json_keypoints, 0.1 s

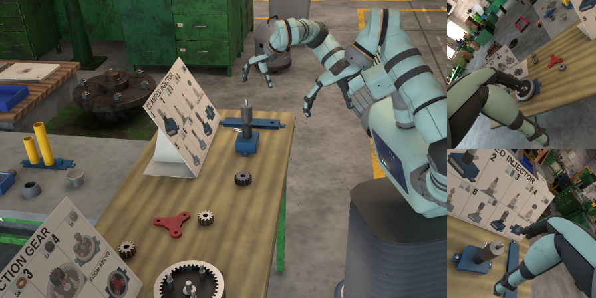R 481 -308 256, 1 0 -100, 69 -72 0, 81, tips 12 -10 103, 18 89 104, 4 90 105. L 424 172 393, 0 0 -100, -100 0 0, 81, tips 13 10 103, 18 -89 104, 3 -90 105. Base. Camera 780 1052 880, -11 -84 -53, -99 16 -5
{"right": {"points": [479.2, -308.2, 375.7, 445.6, -271.6, 255.5, 515.4, -343.9, 256.0], "thumb": [12.4, -10.5, 103.2], "index": [18.2, 88.9, 104.3], "middle": [3.5, 89.8, 105.1]}, "left": {"points": [424.4, 171.5, 513.1, 373.9, 171.5, 393.1, 474.5, 171.6, 393.0], "thumb": [12.7, 10.3, 103.3], "index": [17.8, -89.0, 104.3], "middle": [3.4, -89.5, 105.2]}, "base": [0.0, 0.0, 0.000]}

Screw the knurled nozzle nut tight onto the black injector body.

{"done": true}
